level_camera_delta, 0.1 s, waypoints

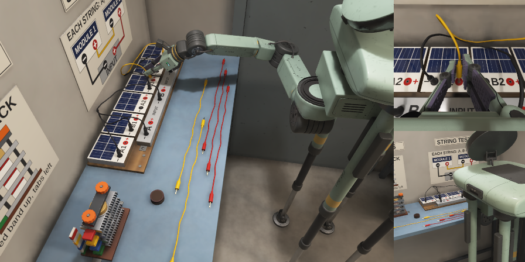R -200 725 1004, -79 60 14, 17 0 99, 12. Camera 806, 0 74 68, 100 1 0

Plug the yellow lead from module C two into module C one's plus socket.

R504501499500500495497
